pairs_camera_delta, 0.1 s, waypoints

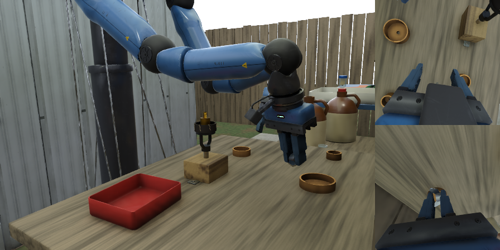R 238 70 674, 25 91 34, -58 -14 80, 18. L 249 14 882, -25 96 -14, -80 -13 59, 72. Base. Camera 303, -4 -98 -20

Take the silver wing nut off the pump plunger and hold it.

R: position x=-1 y=-26 z=-6 rotation rx=-0.3 ry=-0.8 rz=-0.1 grip=-7 | L: position x=-1 y=-26 z=-6 rotation rx=+0.3 ry=-0.7 rz=-0.1 | base forward=+0 left=+0 turn_left=+0.0
